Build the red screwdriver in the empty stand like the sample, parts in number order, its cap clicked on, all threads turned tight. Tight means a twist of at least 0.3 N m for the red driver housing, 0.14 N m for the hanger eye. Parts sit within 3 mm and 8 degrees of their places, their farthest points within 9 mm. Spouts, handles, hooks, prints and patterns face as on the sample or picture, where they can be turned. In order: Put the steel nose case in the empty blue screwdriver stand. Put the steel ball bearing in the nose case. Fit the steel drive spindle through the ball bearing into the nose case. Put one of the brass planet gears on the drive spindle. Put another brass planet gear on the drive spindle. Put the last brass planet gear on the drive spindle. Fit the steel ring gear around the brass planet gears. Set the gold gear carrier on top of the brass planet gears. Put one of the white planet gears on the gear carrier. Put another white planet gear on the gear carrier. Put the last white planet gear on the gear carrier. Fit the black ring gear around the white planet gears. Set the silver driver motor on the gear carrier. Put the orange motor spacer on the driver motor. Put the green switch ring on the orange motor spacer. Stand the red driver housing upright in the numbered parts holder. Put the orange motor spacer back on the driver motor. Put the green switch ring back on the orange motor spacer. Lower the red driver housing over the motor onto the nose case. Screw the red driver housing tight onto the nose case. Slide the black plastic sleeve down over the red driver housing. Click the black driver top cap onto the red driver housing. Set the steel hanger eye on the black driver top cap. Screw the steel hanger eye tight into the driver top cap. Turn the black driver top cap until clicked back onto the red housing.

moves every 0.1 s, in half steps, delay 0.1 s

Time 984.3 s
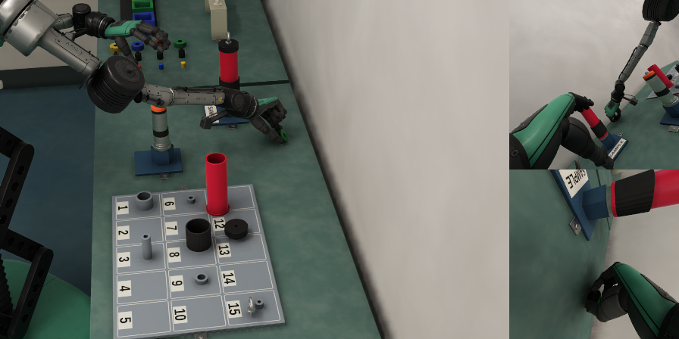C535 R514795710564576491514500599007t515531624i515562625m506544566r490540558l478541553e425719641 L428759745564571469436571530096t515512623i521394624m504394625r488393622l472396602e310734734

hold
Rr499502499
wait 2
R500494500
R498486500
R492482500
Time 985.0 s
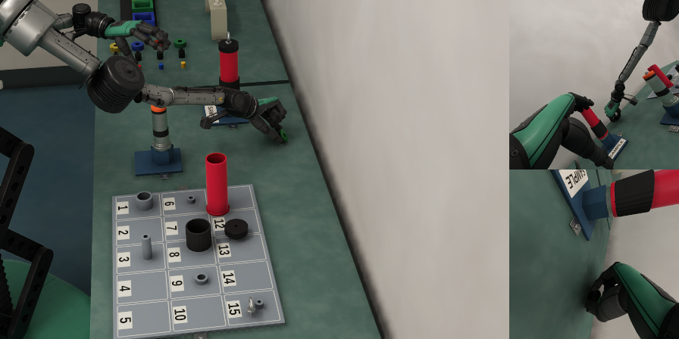C535 R514795710564576491514500599007t515531624i515562625m506544565r490542557l478541552e425719641 L428759745564571469436571530096t515512623i521394624m504394625r488393622l472396602e310734734

R484480499
R480476497
R478476497
R478478497
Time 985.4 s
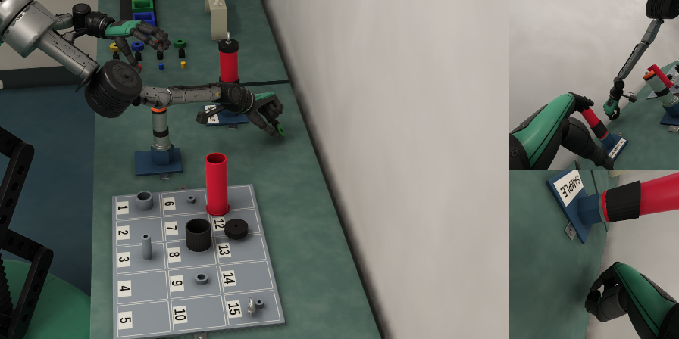C535 R511791710564576491514500599007t515531624i515562625m506544565r490542557l478541552e424720636 L428759745564571469436571530096t515512623i521394624m504394625r488393622l472396602e310734734

R482482499
R490488498
hold
hold
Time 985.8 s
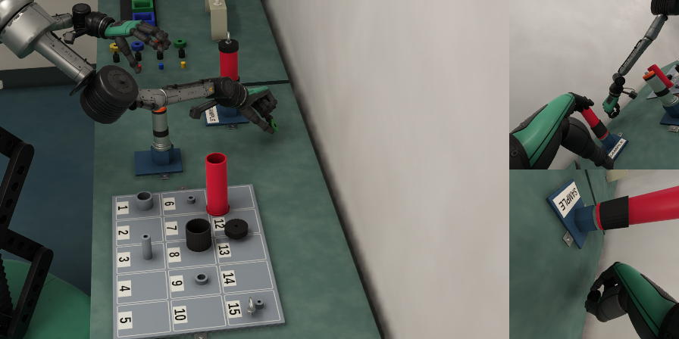C535 R507787710564576491514500599007t515531624i515562625m506544565r490542557l478541552e423720631 L428759745564571469436571530096t515512623i521394624m504394625r488393622l472396602e310734734

hold
hold
R498500500
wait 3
R496490496502502508500
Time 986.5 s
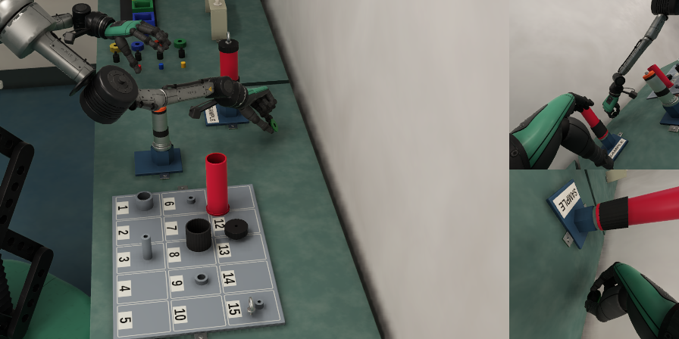C535 R507787710564576491514500599007t515531624i515562625m506544565r490542557l478541552e422720631 L428759745564571469436571530096t515512623i521394624m504394625r488393622l472396602e310734734

R488478492505506514500
R482466491507510520500
R478462489509512526500
R475458487509514528500
